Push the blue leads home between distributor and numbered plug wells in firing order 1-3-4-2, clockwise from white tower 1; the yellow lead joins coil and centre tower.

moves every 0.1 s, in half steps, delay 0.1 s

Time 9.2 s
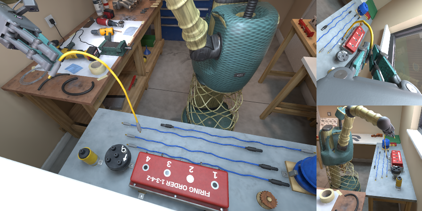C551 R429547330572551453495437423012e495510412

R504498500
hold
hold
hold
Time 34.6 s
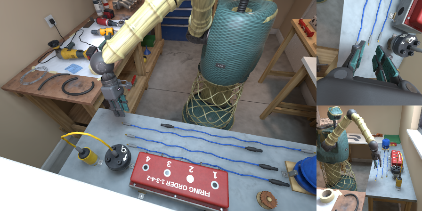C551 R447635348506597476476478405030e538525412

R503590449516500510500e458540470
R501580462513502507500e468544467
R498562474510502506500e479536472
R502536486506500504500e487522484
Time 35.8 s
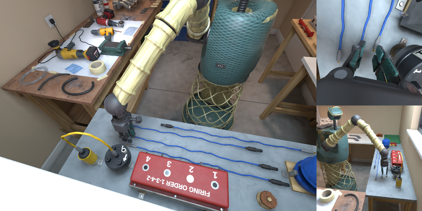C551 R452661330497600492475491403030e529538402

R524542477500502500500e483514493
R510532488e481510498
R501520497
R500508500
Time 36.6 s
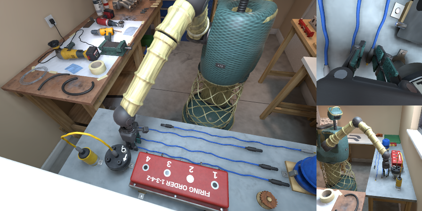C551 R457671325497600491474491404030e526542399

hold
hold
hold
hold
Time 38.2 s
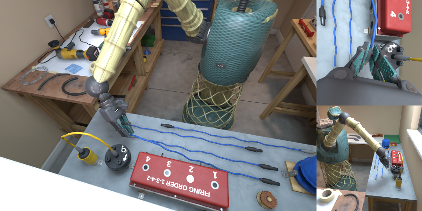C551 R454639326535584458450479416013e498527430

R464468491478512471500
R460472491478510471500
R454478489478510471500
R449482488479512468500
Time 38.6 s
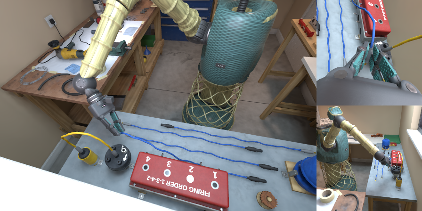C551 R444631324549565442437480425013e477534442

R446484487478512469500
R448486486478512471500e434556524
R453490483478512471500
R462490479478512471500
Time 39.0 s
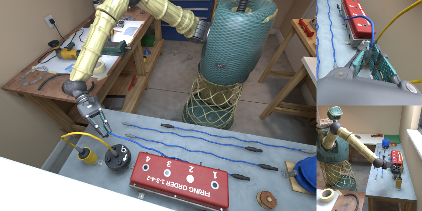C551 R434629321555545430428483432013e465543447

R472492476480514470500
R483494471480514470500
R503496461478512471500
R519500453479512472500
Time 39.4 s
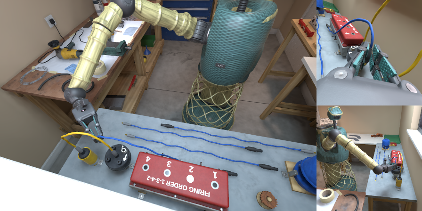C551 R429627315556522420419491441013e455556450

R528502448482512473500
R533502450484510477500
R530504458489506488500
R524504468
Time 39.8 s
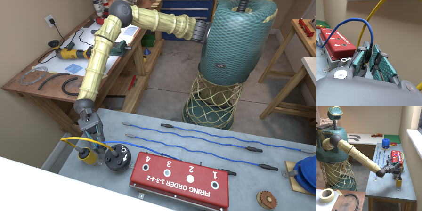C551 R434628304552501414414499448013e450566448

R515500481
hold
hold
hold
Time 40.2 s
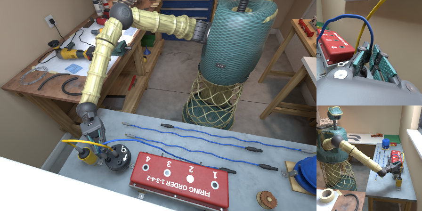C551 R436628301551500414414499449013e450568446

R502500499
R502500499
R500510500499500498500e501506493
R496522502
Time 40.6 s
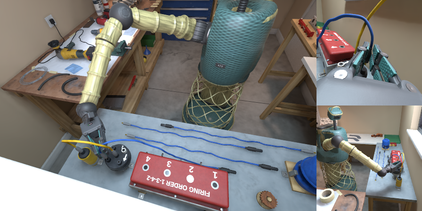C551 R436629301552500414414499448013e450569445

R498522501
R500514500
R503510501
R503512501
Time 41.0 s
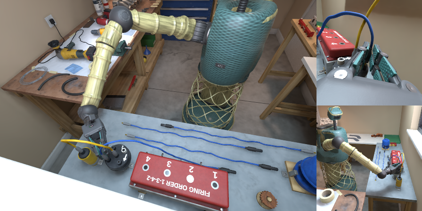C551 R436633301551499414414499449013e449571444

R500518500502500499500
R500524500504498498500
R502528499506500499500
R502534499
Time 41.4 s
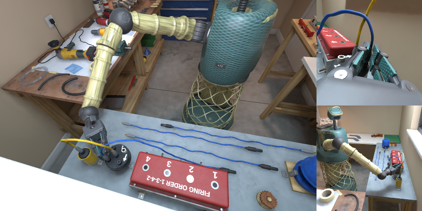C551 R436635301552499415415500448013e449573444

R502528499
hold
R500514500505498502500
R500500500503498501500
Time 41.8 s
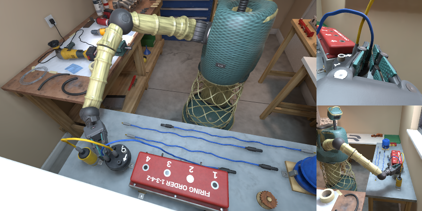C551 R436636301551499414414500449013e449574443

R501498502500500500500
R501496502
hold
hold
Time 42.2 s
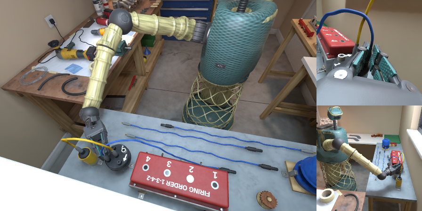C551 R436636301552499414414499448013e449573444

R502496499500500500510
R502496499500500500507
hold
R501502502
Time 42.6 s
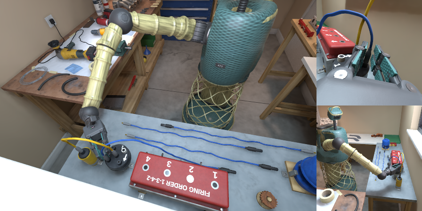C551 R436635301552499414414499448021e449573444

R496500509
R485498528
R479490547504502498500
R480482559512506492500e495458552
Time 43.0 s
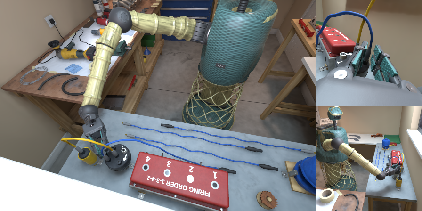C551 R433635305551499414414500449020e448573446

R489472559517510485500e505440558
R502466553524512481500e512432559
R510466546529514481500e518428558
R519470542529516481500e527424549
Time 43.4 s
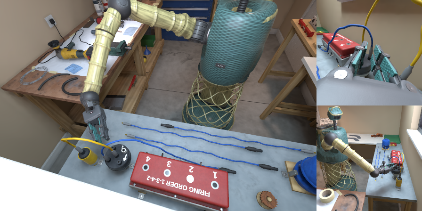C551 R432629318543508410411520459021e449557462

R532474533527516482510
R550480520528516484500
R567486509530516485500
R587492499529518486500
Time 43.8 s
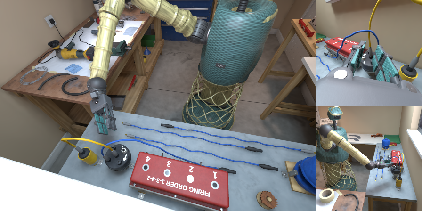C551 R440625324534520408410536474031e455546468

R602498489529518486500e559434493
R606502485529518486500e563438479
R606502480527520487500e566444476
R606502480527522487500e569448472
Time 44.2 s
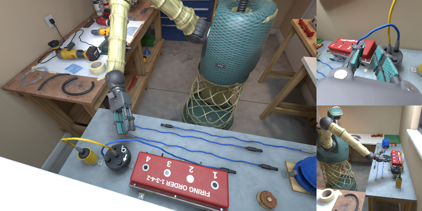C551 R461624321524535410413550496031e467532467

R606504483528522488500e577446466
R606504483528522488500e590444457
R606504483526522489500
R601504483526524489500
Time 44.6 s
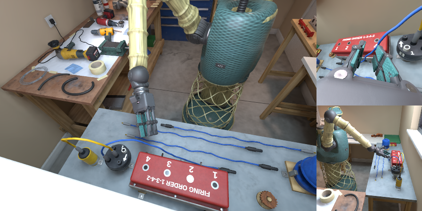C551 R487625317512553416421556525031e490517456

R597502483525526487500
R596504485523526488500
R595502484524526490500
R595502484524526490500
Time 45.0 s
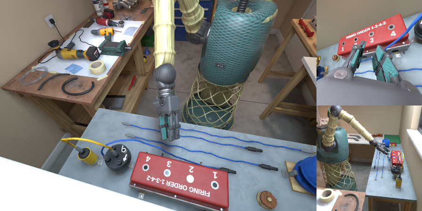C551 R505626314503565424432557546031e508510449

R591502485523526488500
R588504487523526488500
R587502486521526489500
R587502486521528487500
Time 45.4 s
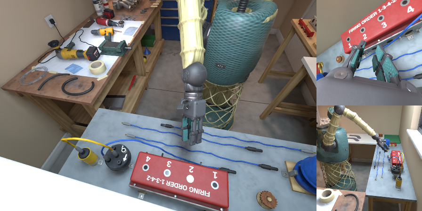C551 R525627310494578437449552568030e523508442

R589502485521528487500
R587504486521528487500e528514461
R580506486521528487500e504522460
R573510486519528488500e502528454
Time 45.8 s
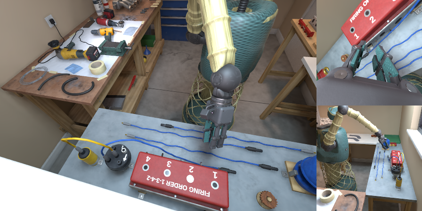C551 R546628307490588454473542586031e532511432

R568516484519528488500e497534450
R565524483518528487500e496538444
R560538481518528487500e491548437
R558558478518528487500e487564426
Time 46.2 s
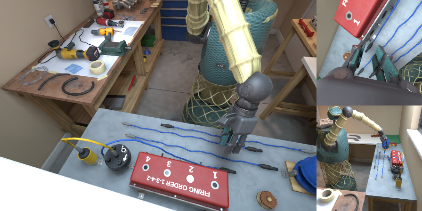C551 R559632304489594467493533594031e533516424

R551578472518528487500e486576418
R538592470516526487500e484584419
R527590473512522489500e479582428
R517572480509516491500e486564449
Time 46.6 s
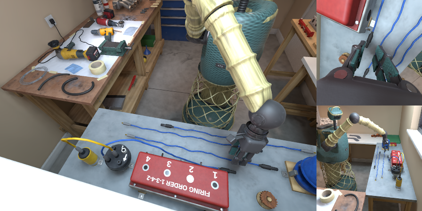C551 R569649298493598481516520597031e530532407

R510544488505510493500e495538469
R504520496e501516488
R502502499498502501500e501502497
Re500498500
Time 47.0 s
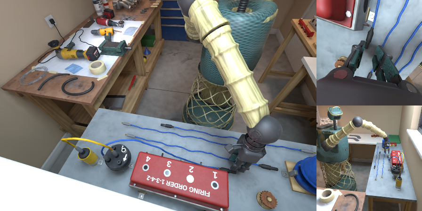C551 R570658295496599485523515596030e528542399

R500498500500500500500
hold
hold
hold
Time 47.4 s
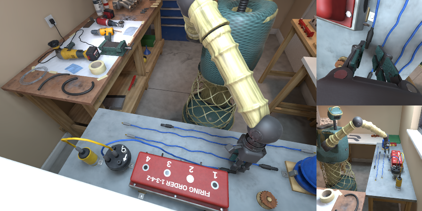C551 R570658295496599485523516596031e528542399

R490514498
R479530495497502499500
R472544494
R474550497500500500500
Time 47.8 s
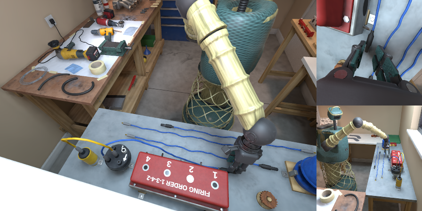C551 R568662294496599484524516596031e527543398

R483546497
R494536496
R502520508
R505506522
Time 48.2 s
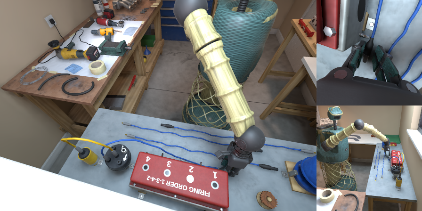C551 R565671294496599484523516596031e525548395

R503498528
R497498526
R487500518
R477500512
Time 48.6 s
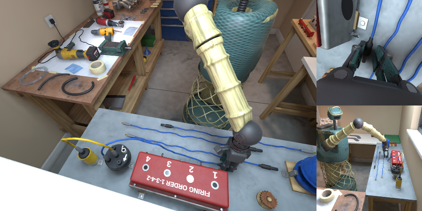C551 R565671299496599484523516596030e525545397

R477498507
R482500505
R492500502
hold
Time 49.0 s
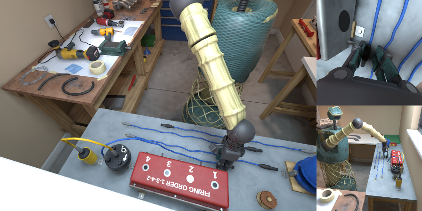C551 R560671301496599484523516596030e521544399

R500498500500500500469
hold
hold
hold
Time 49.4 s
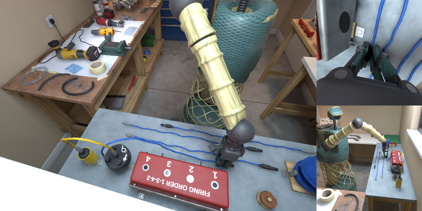C551 R560671301496599484523516596014e521544399

hold
hold
hold
R500500500500500500513
hold
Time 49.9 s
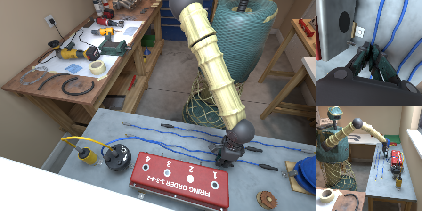C551 R560671301496599484523516596016e521544399

hold
hold
R498502501506500499500e497508495
R491506500518500495500e481530485
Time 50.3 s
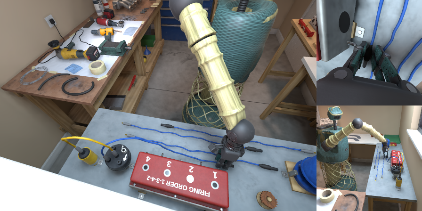C551 R560671301496599485523516596024e521544399

R490508498520500495476e478536484
Re487522491
hold
hold
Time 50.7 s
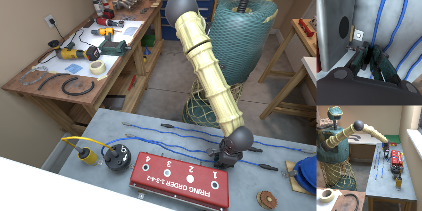C551 R558672301498600495524505597013e518550396

hold
hold
hold
hold
R500478500499498503500
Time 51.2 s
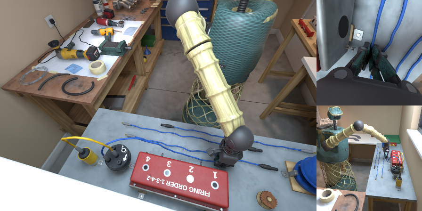C551 R558672301498600495524506597010e518550396

R498450501498498505500
R487420500496494509500
R473404496496492513500
R463398489496490515500
